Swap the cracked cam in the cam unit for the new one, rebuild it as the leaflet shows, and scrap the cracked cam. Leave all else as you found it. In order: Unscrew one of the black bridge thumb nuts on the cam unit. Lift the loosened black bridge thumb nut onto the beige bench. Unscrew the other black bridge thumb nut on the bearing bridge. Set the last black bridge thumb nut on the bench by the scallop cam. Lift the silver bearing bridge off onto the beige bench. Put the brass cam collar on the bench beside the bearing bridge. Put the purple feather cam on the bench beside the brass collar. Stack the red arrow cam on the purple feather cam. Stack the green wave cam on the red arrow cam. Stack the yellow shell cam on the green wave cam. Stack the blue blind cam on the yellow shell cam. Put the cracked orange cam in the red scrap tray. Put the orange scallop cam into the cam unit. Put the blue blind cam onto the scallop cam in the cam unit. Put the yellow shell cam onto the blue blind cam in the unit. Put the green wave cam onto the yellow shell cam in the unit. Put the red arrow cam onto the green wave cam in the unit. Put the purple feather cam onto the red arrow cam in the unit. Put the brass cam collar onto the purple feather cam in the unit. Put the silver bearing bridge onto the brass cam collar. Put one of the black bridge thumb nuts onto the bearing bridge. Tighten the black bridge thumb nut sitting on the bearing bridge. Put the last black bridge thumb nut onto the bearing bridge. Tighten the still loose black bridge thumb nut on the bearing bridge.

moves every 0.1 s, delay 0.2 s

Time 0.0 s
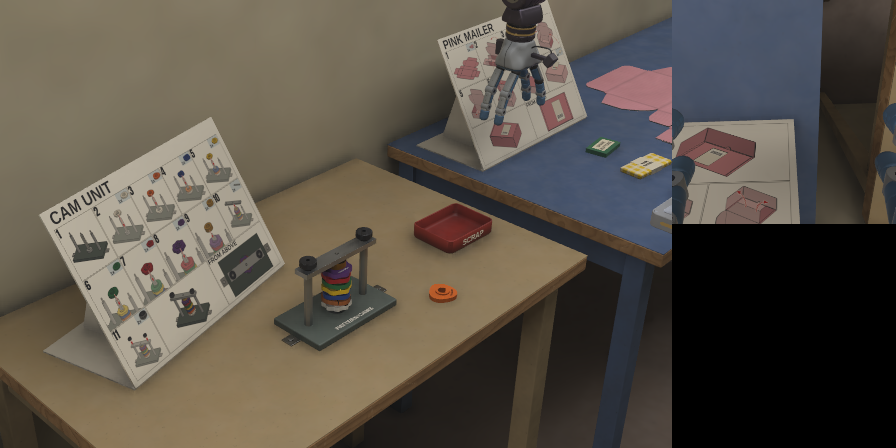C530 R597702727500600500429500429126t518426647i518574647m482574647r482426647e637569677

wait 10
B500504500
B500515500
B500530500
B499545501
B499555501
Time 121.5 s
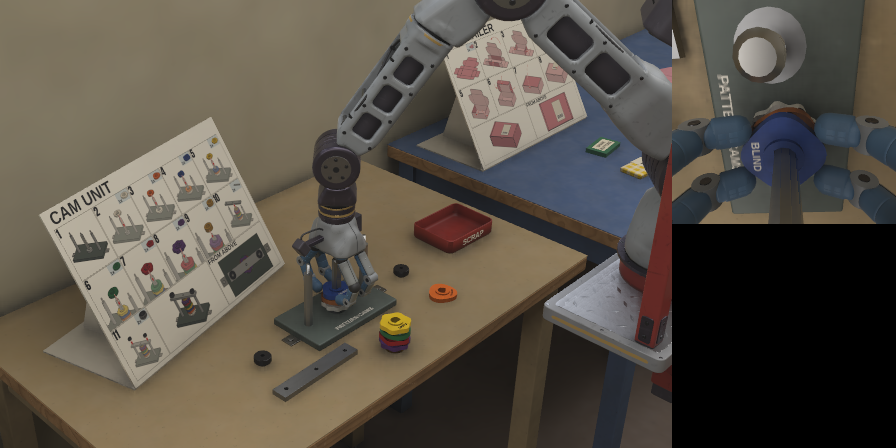C530 R504732596500600500429500571032t518476631i518524631m482524631r482477631e564597594

Rt500498498i500494497m500495497r500504497
Rt500502496i500490494m500491494r500509494
Rt500506496i500488494m500489494r500512494
Rt500506497m500490496
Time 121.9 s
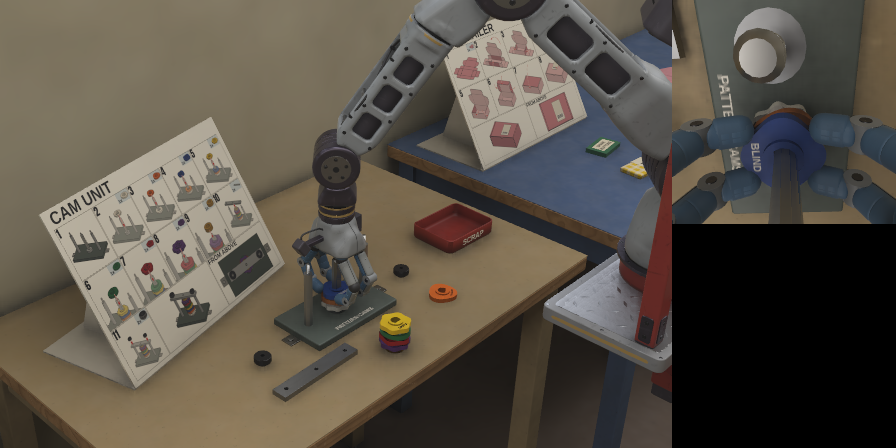C530 R504732596500600500429500571030t518476630i518522630m482521630r482478630e564597595

Ri500490496m500491497
Rr500511496
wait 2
R501494500
R501487500
R500474500
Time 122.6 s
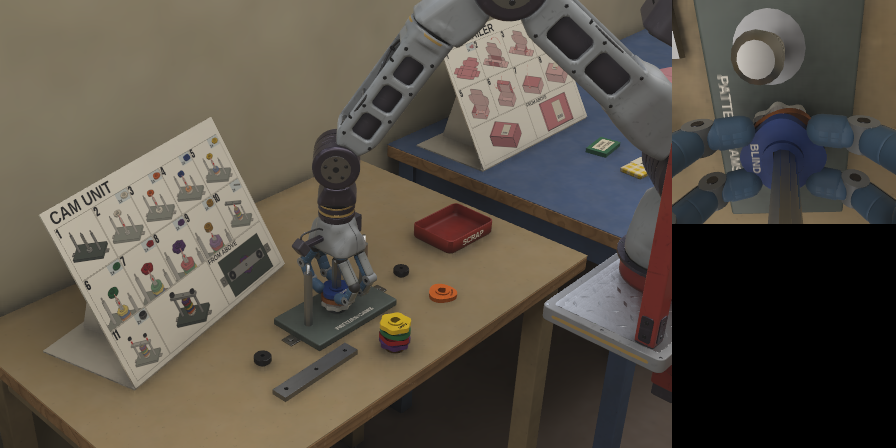C530 R504732596500600500429500571029t518476630i518521630m482521629r482478630e565596594

R500465500
R500458500
R502461499
R510472492
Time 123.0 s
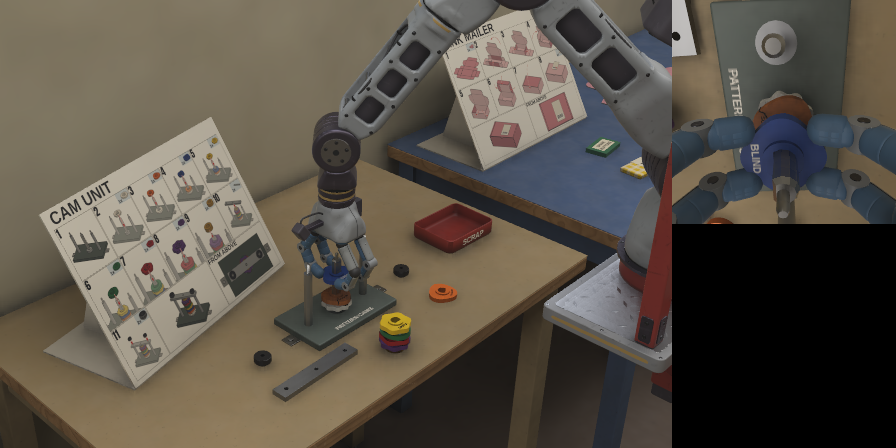C530 R504719596500600500429500571029t518476630i518521630m482521630r482478630e572590594

R519486483
R528500475
R535509470
R538514467
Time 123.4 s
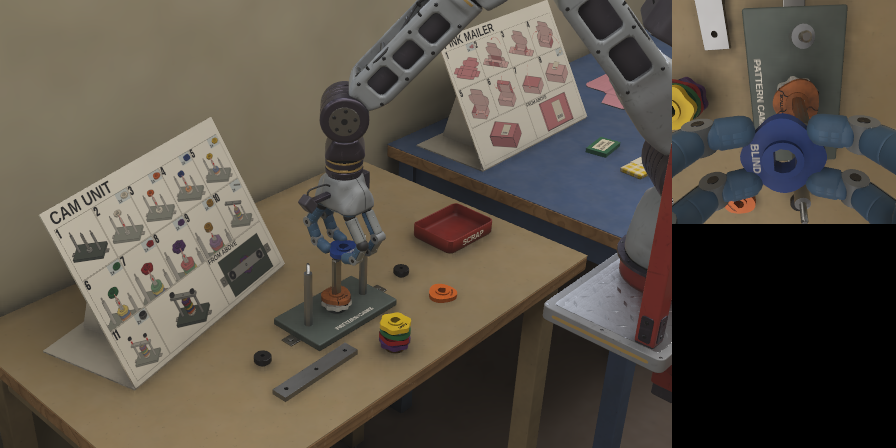C530 R511711590500600500429500571029t518476630i518521630m482521630r482478630e580584591

R537517468
R531517473
R524516480
R513510489
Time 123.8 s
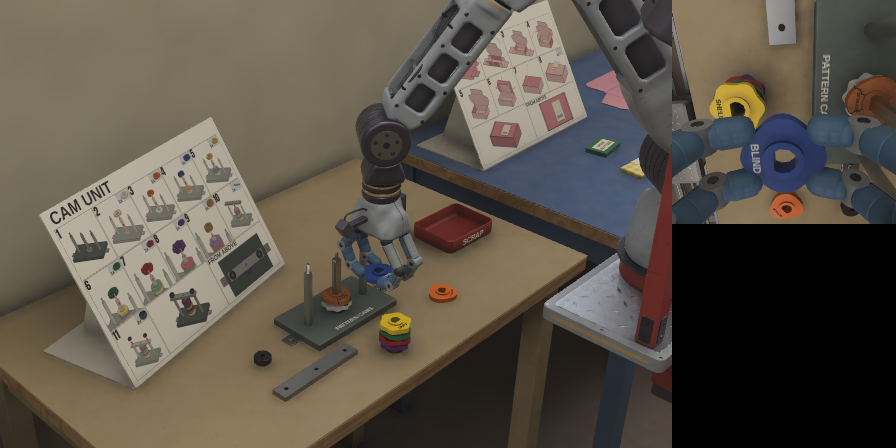C530 R524717578500600500429500570029t518476630i518521630m482521630r482478630e584581585

R505504496
hold
R500500500
R499502500
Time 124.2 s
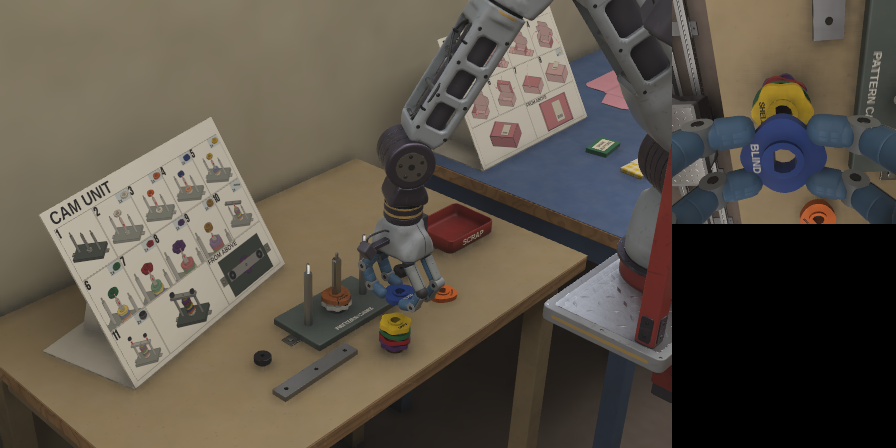C530 R529721574500600500429500571029t518476630i518521630m482521630r482478630e584581583

R498509498
R496516496
R496519496
R497519497
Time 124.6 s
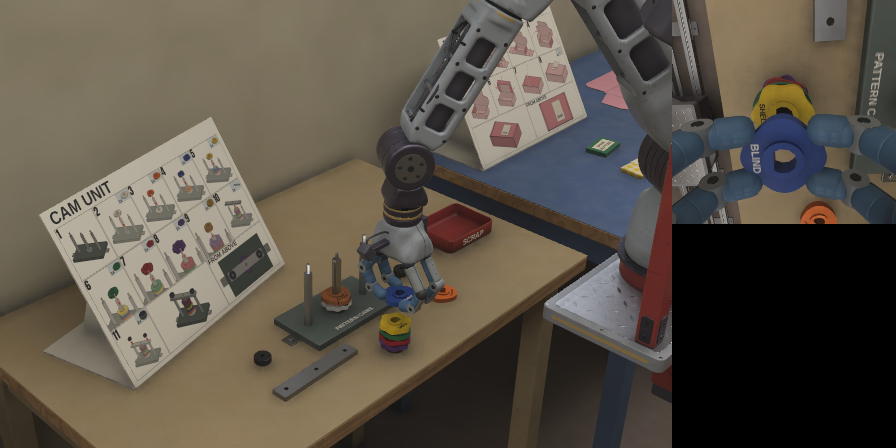C530 R529723574500600500429500571029t518476630i518521630m482521630r482478630e581583582

R498514499
R500509500t500504498i500493497m500493497r500508496
R500504500t500501499i500497499m500498499r500503499
Rt500499500i500500501m500500501r500500501
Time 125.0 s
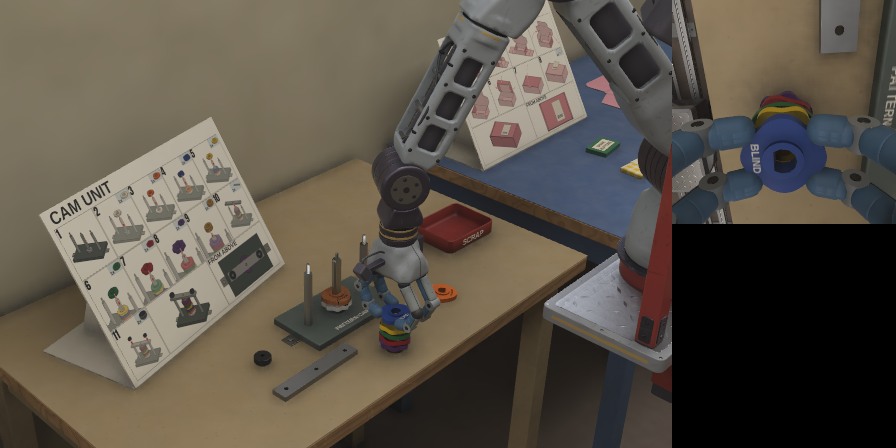C530 R528730573500600500429500571029t518476630i518521630m482521630r482478630e576587581

Ri500501500m500501500r500499500
Rt500499500
Rt500499500i500501499m500501499
Rt500496500i500503500m500503500r500498500
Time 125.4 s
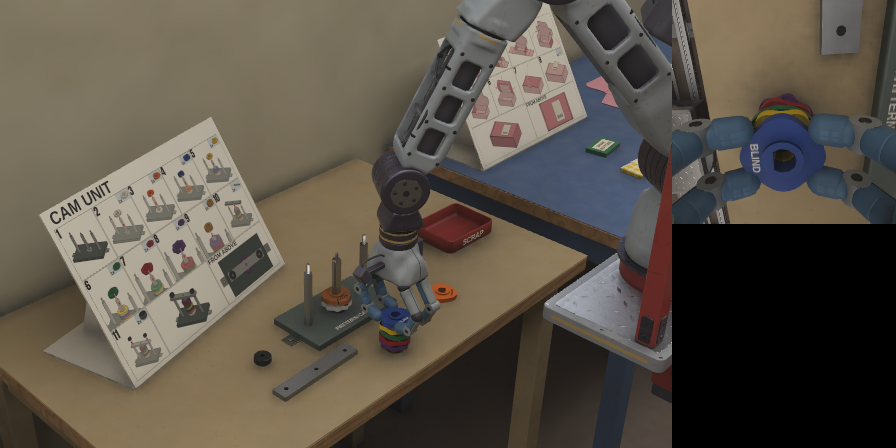C530 R527730573500600500429500571032t518475630i518523630m482523630r482476631e576587581

Rt500493500i500507500m500508500r500493500
Rt500495500i500508500m500509500r500492500
Rt500499500i500505500m500505500r500495500
Rt500499500i500504500m500503500r500497500
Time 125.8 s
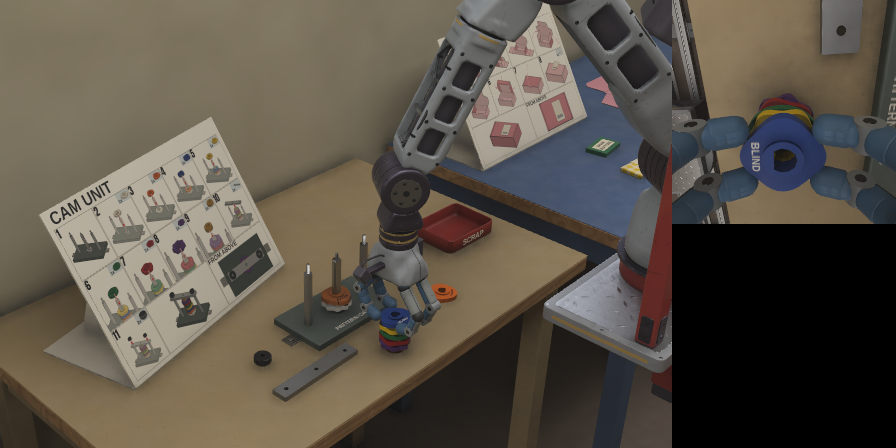C530 R527730573500600500429500571041t518470630i518527630m482527630r482472631e576587581

Rt500499501
Rm500501501
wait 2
R500492500
R499483501500499500500
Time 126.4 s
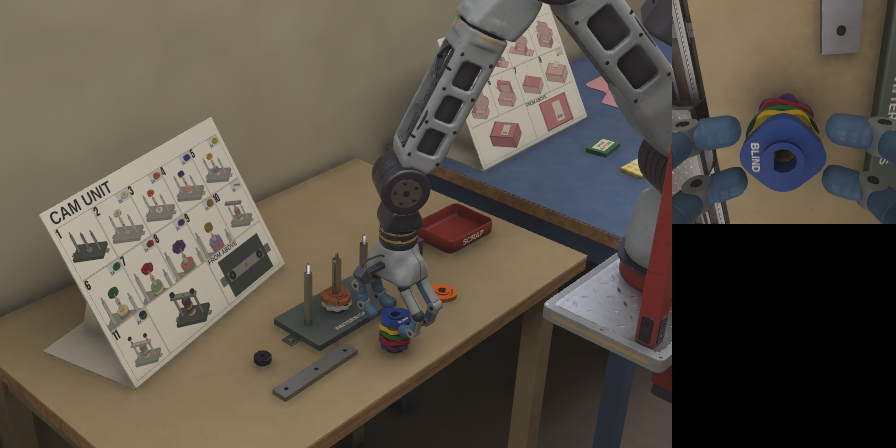C530 R527730573500600500429500571049t518468631i518532630m482532631r482468630e576587581

R493471507500493500500
R485465515500486500500
R475466524500481500500
R468472531500479500500
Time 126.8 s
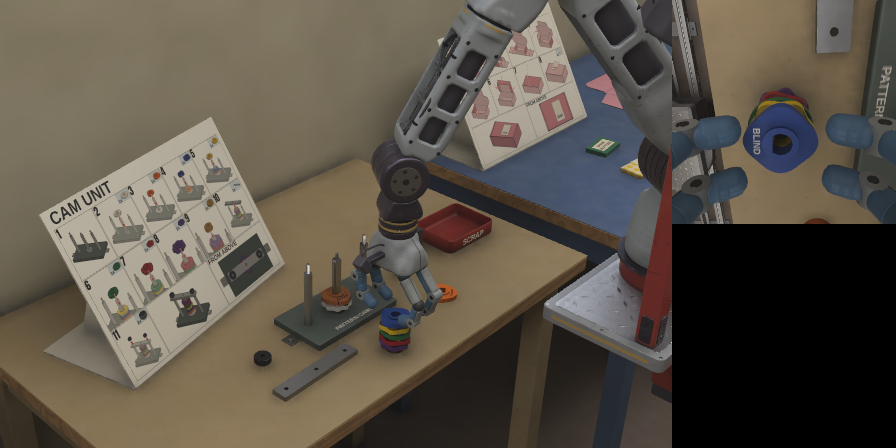C530 R525720576500600500423500563049t518468631i518532630m482532631r482468630e582582584

R463479536500479499500
R463486537500480500500
R468497532500482500500
R477507523501486500500
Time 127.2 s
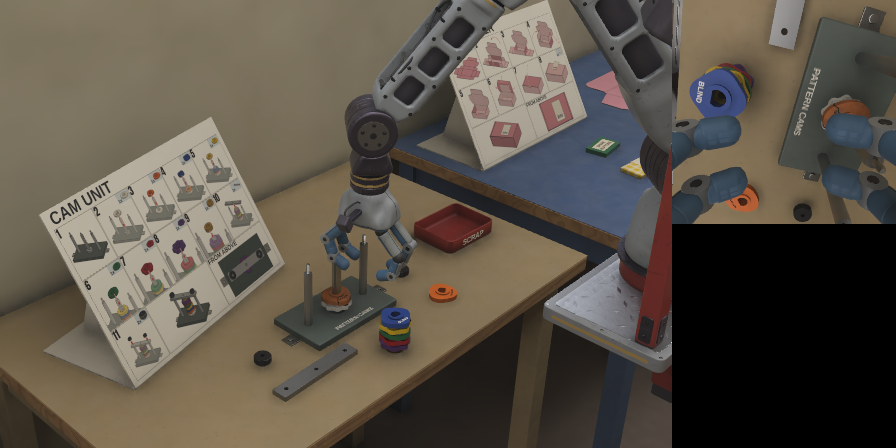C530 R512711588501600500409501541049t518468631i518532630m482532631r482468630e580584591

R487519512501492500500
R495529505
R499534501
R500535500
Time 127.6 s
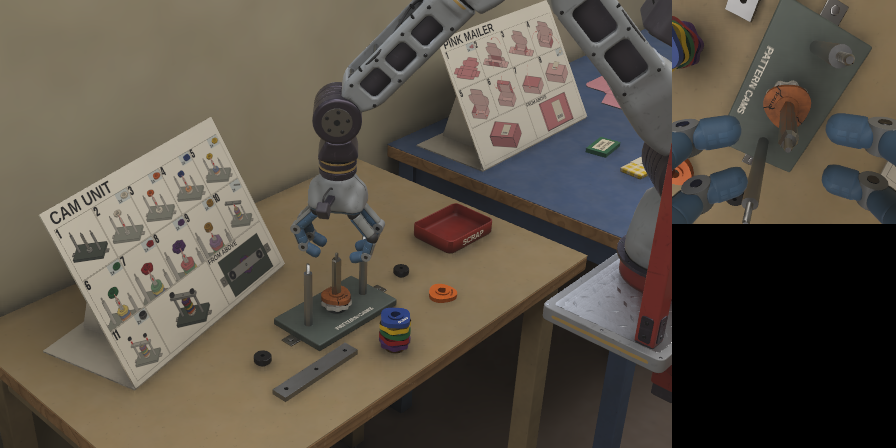C530 R504717596501600500403501525049t518468631i518532630m482532631r482468630e572589594

R501534499
R501532499
R500523500
R500514500t500501500i500498501m500499500r500502500
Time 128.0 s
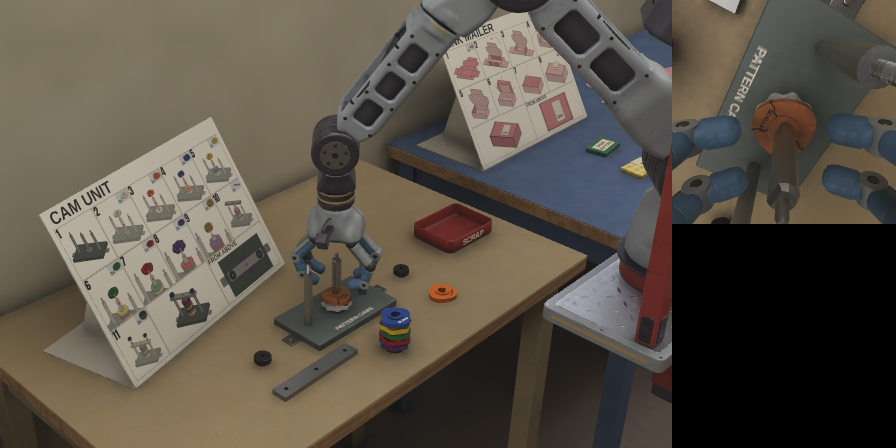C530 R504730596501600500403501525049t518468631i518532630m482532631r482468630e565596594

R500506500t500505500i500494501m500495500r500505500
Rt500508500i500491500m500492500r500508500
Rt500510500i500489500m500489500r500511500
Rt500511500i500499500m500488500r500512500
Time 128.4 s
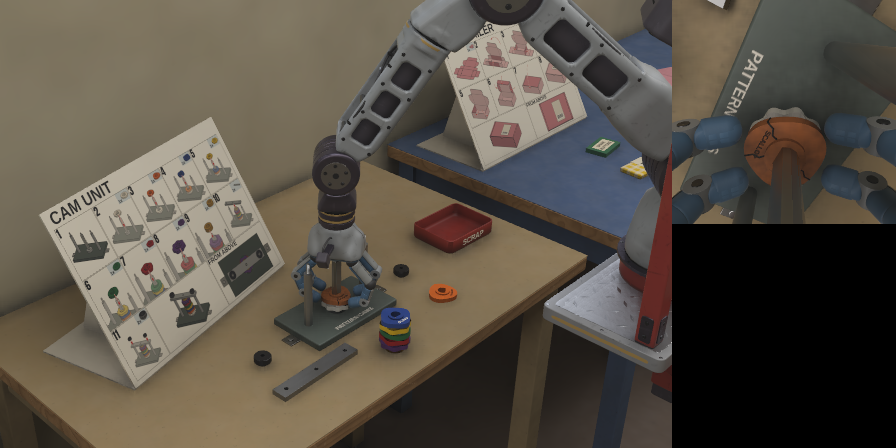C530 R504735596501600500403501525043t518471631i518529631m482529631r482471631e563598594

Rt500500499i500497499m500499499r500501500
Rt500502497i500492496m500495496r500503497
Rt500504496i500486494m500490494r500507495
Rt500506496m500490495r500509495
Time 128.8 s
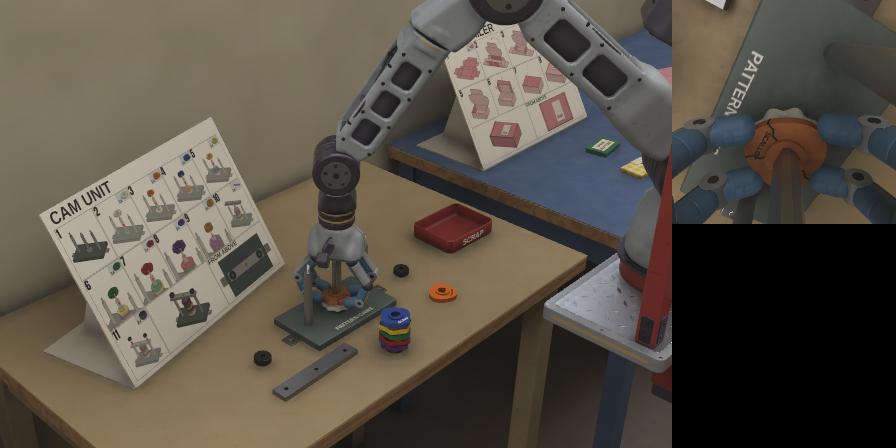C530 R504735596501600500403500525037t518475632i518527631m482524632r482477631e563598594

hold
Rm500492496
hold
hold
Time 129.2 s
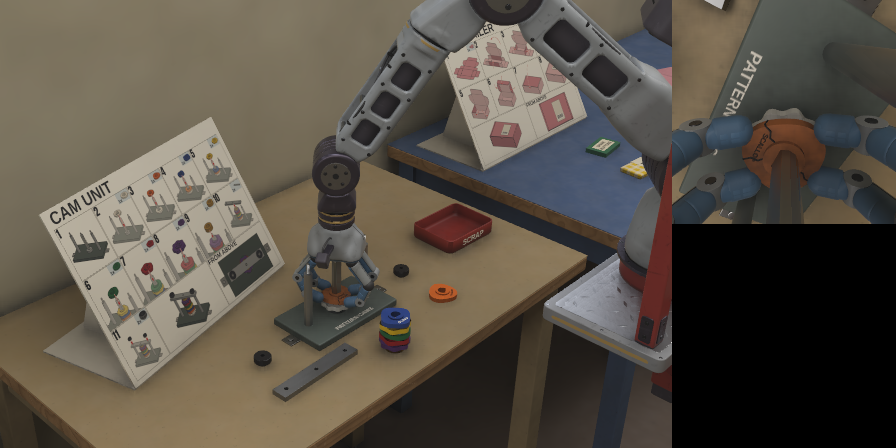C530 R504735596501600500403500525034t518475630i518525630m482522630r482477630e563598594

R500497500
R500491500
R500481500
R500473500t500503499i500493498m500496499r500505498
R500467500
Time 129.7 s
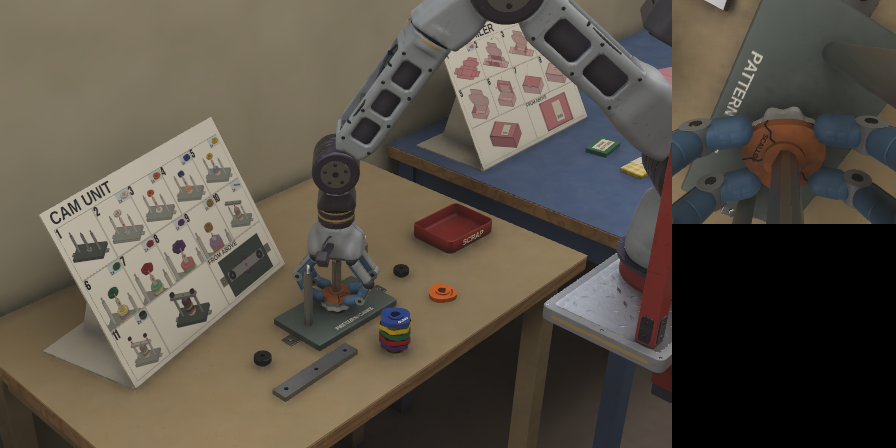C530 R504733596501600500403501525034t518475630i518525630m482522630r482477630e565596594

R500465500
R500464500m500496498
R502467502500499500500
R508472509500495500500
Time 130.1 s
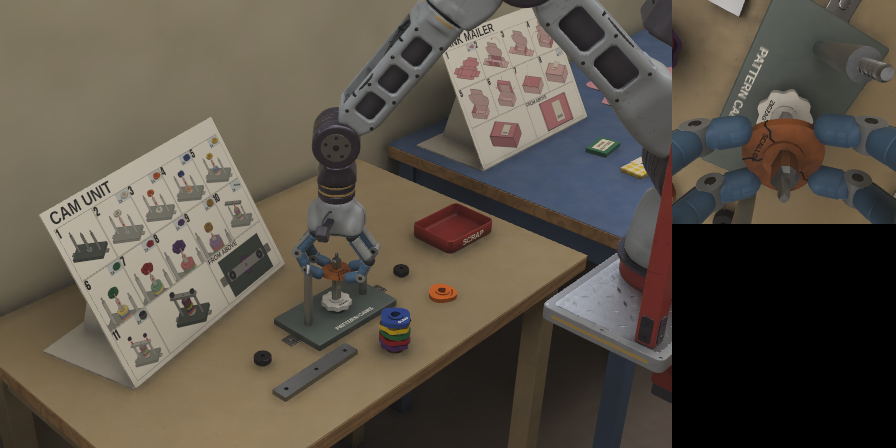C530 R504717596500600500403500525035t519475630i518525630m482523630r482477630e572589594

R515478519500491500500
R524487530500487500500
R531495538500484500500
R534502542500483500500t500504498i500492497m500495498r500506497
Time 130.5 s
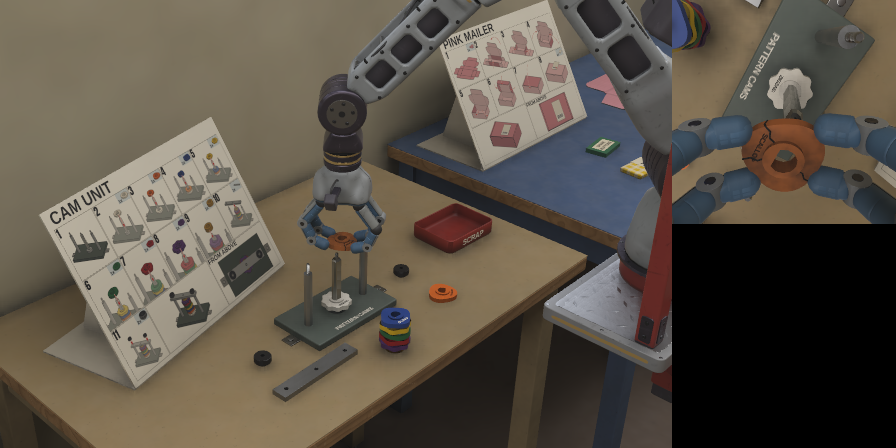C530 R508708601500600500401500517035t519474630i518525630m482523630r482477630e581583597

R534505543500483500500t500505498i500491497m500494497r500508497
R534508543500483499500t500506497i500489496m500493496r500509496
R535509542500483499500m500492497
R534511541501483500500
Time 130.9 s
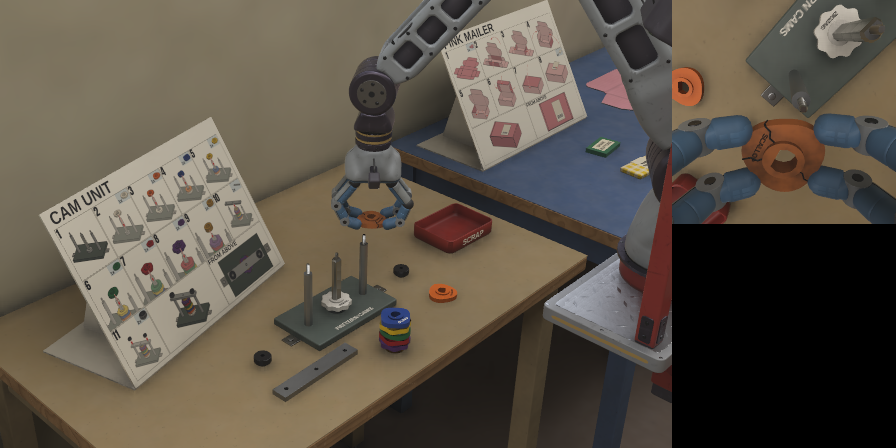C530 R524710621500600500401500490035t519475630i518525630m482522630r482477630e588579605

R534512541501483500500m500493497
R534513541501483500500
R534514542500483499500
R534514541500483500500
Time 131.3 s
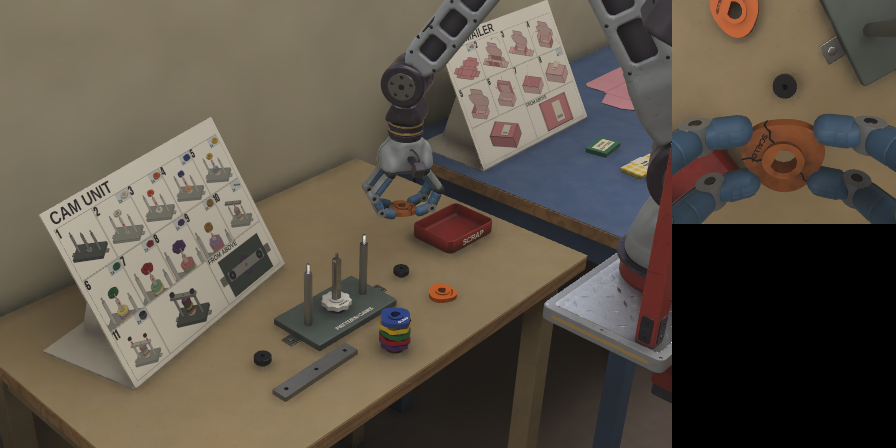C530 R537714636500600500405500469034t519475630i518525630m482522630r482477630e593578614

R533516541500483500500
R533516540501483500500
R531518539501483499500
R526517531501486500500
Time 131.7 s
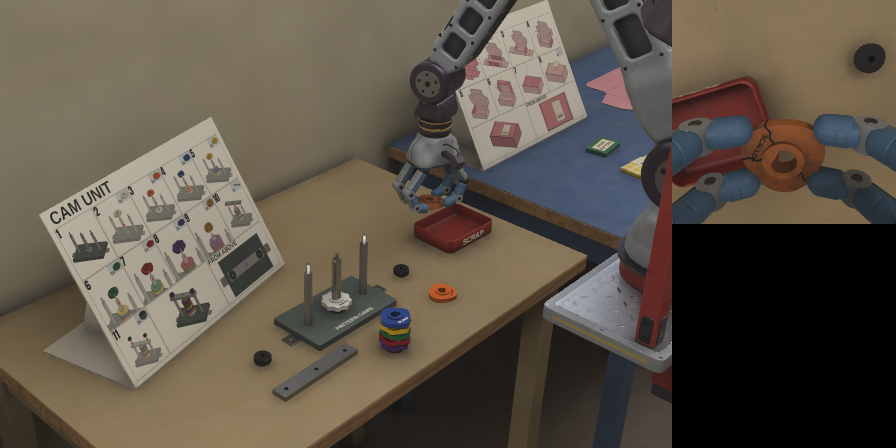C530 R552721655499600500417499444034t519475630i518525630m482522630r482477630e596580625

R519515523501489500500
R510508512
Rt500503498i500493498m500497498r500506497
R500500500
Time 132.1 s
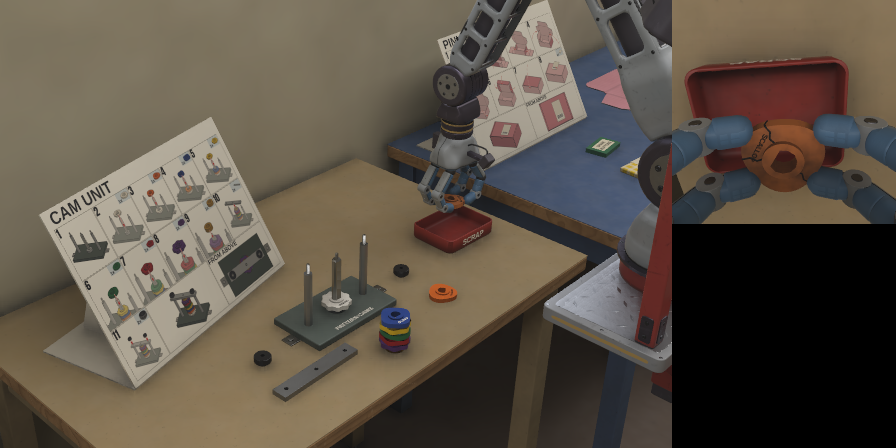C530 R560727665499600500427500432034t519475630i518525630m482522630r482477630e597583633

hold
R500502500m500496499
R500512500
R500523500500500499500
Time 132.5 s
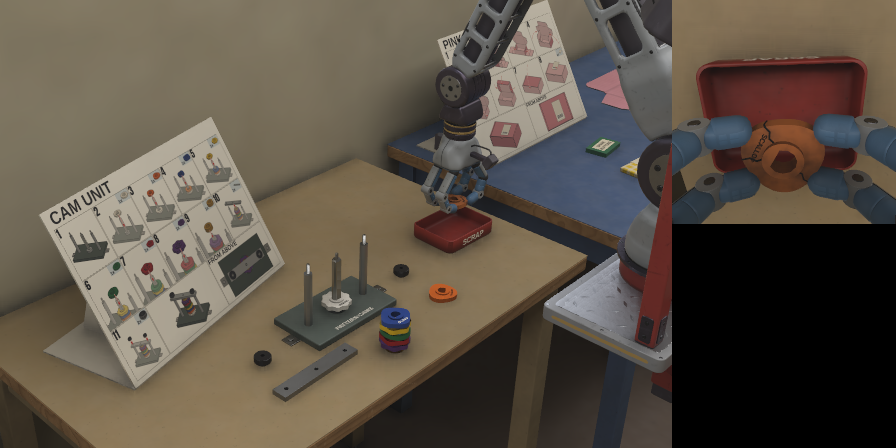C530 R561727665500600501427500432035t519474630i518525630m482522629r482476629e596583633

R500530499
R500528499
R501522500
R500514500t500503499i500495499m500497499r500505498
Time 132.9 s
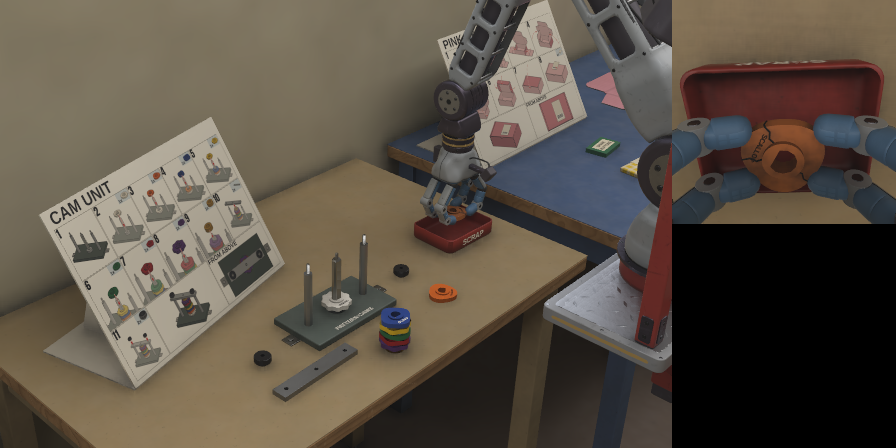C530 R561738665501600501427501432035t519474630i518525630m482522630r482476629e590589638

R500507500t500501500i500498500m500499500r500502500
Rt500499500i500500499m500501500r500499500
Ri500501500
R500500500t500499500m500501500r500499500
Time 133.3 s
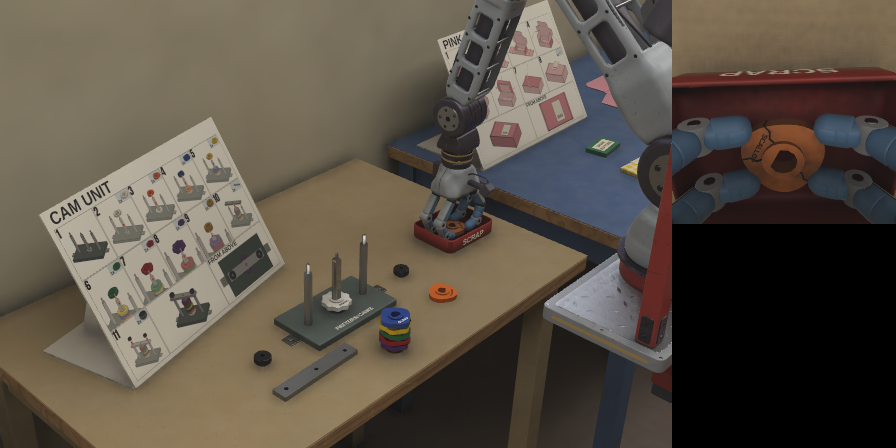C530 R561742665501600501427501432036t519474630i518526630m482523630r482476630e588592640

Rt500499500i500501500m500501500r500499500
Rt500497500i500502500m500503500r500497500
Ri500502500
hold
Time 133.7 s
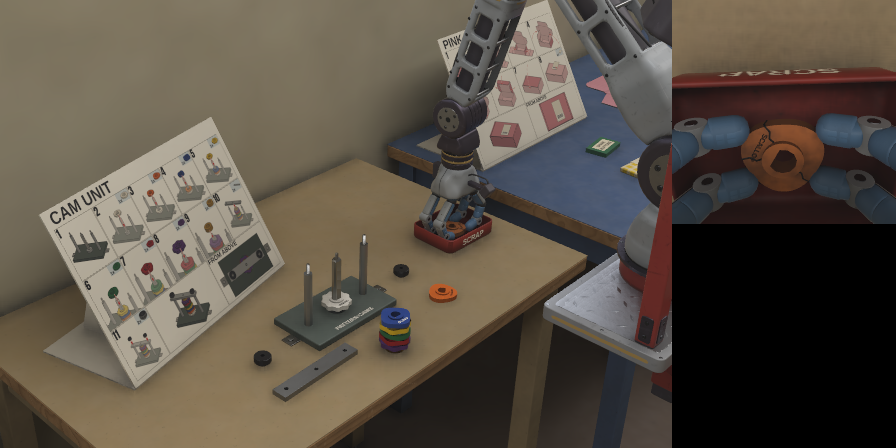C530 R561742665500600501427501432040t519472630i518527630m482525630r482474630e588592640

Rt500501500m500502500
Rt500501500m500502500r500499500
Rt500499500i500502500m500504500r500497500
hold
Rr500498500
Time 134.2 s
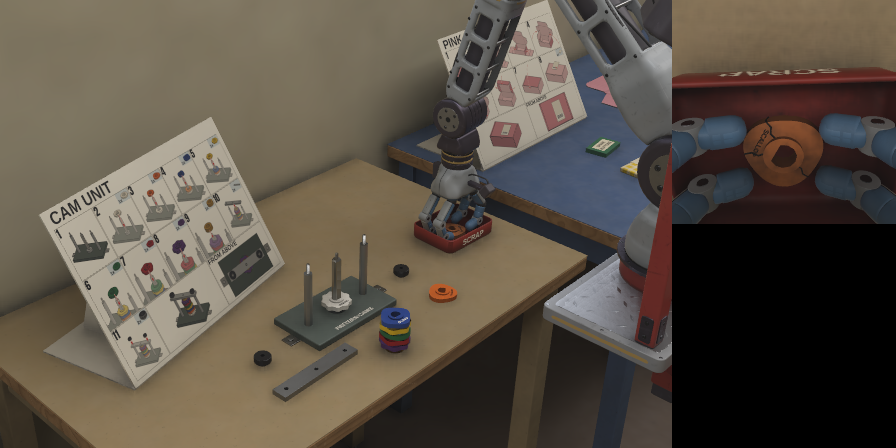C530 R561742665500600501427501432042t519471630i518529630m482528630r482472630e588592640

hold
Rt500500501r500500501
Ri500501501
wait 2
R500493500t499500500i500501500
R500485500
R500478500
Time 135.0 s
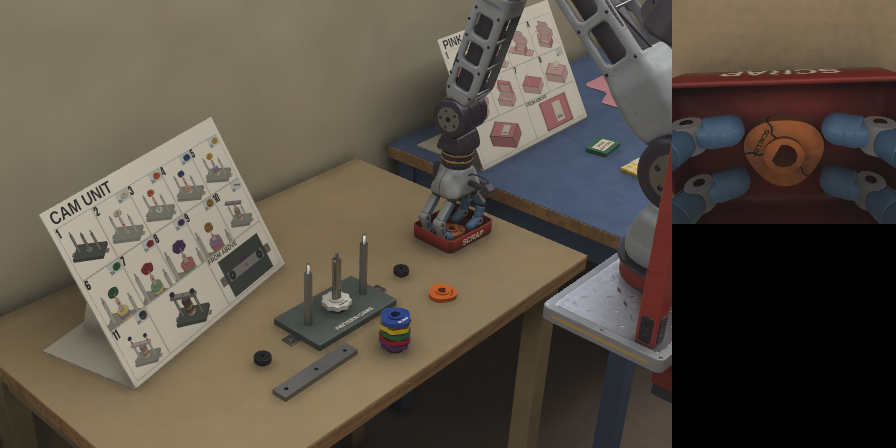C530 R561741665500600501427501432045t519470631i518530631m482530630r482470631e588591640

R499477498499500500500t500499500i500501500m500501500r500499500
R498480487499503500500t501498500i500501500r500498500
R496486475500506500500m500501500
R493491462500509500500
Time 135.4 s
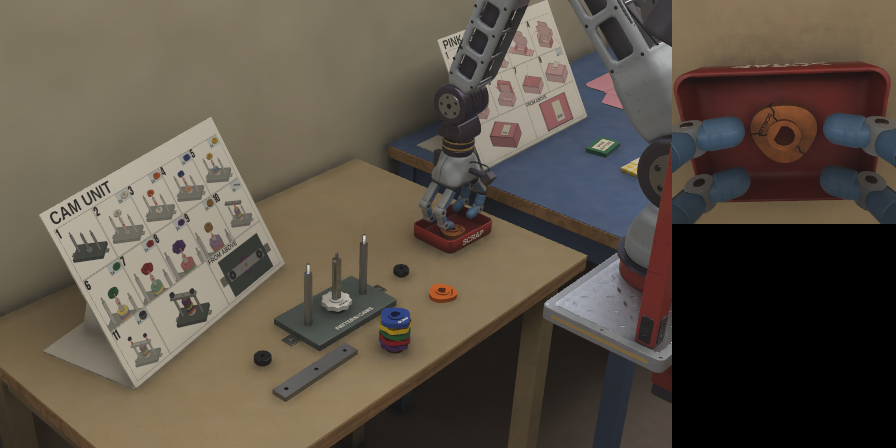C530 R560733664500600500427500432046t518469631i518531631m482531630r482469631e593585635

R491495455500510500500
R491497451500511500500
R491499450500511500500
R491500450499511500500
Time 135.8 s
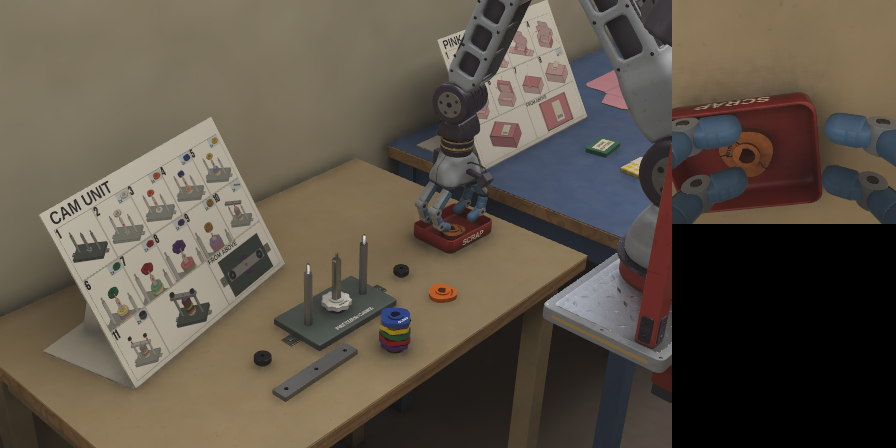C530 R557729646500600501417501444048t519468631i518532631m482531630r482468631e592581624

R491501451499511500500
R491501451499511500500
R492501452500511500500
R492501458500509500500
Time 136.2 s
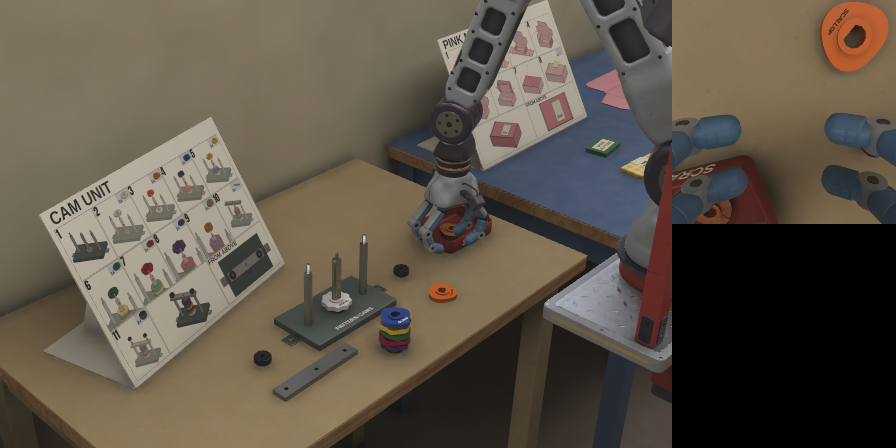C530 R553730625501600500409501457048t519468631i518532631m482531630r482468631e588580612

R494501467499507501500
R497501482499504501500
R499501494499502500500
hold
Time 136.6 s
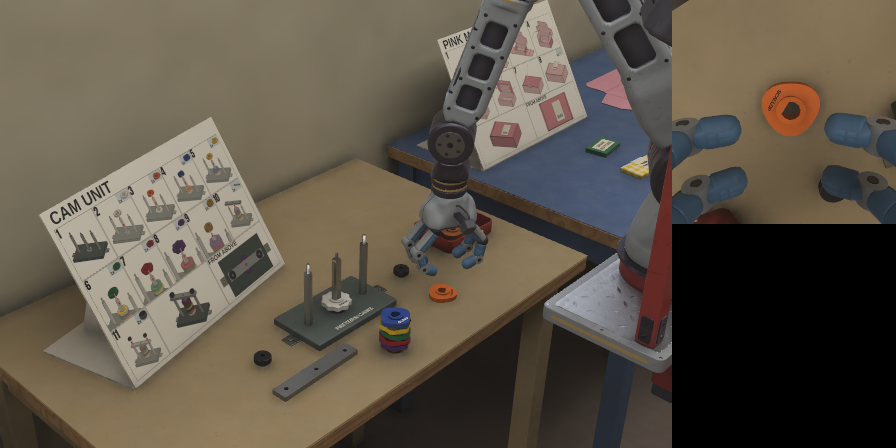C530 R551730611500600501406500467048t519468631i518532631m482531630r482468631e586580604

R500500500
R500501500
R500509500
R500518501
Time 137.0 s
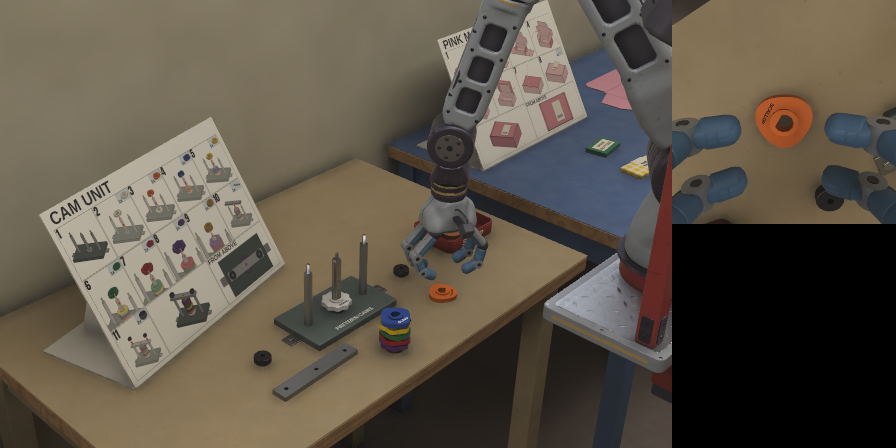C530 R551730611500600500405500468048t519468631i518532631m482531630r482468631e586580604

R500522501
R499522501
R500520500
R500518500
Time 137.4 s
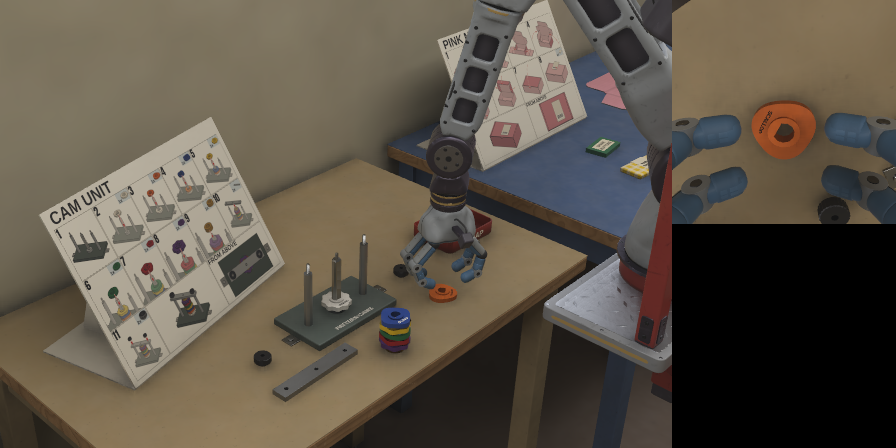C530 R550738611501600500405500468048t519468631i518532631m482531630r482468631e578585606

R500513500
R499508500
R500504500
hold
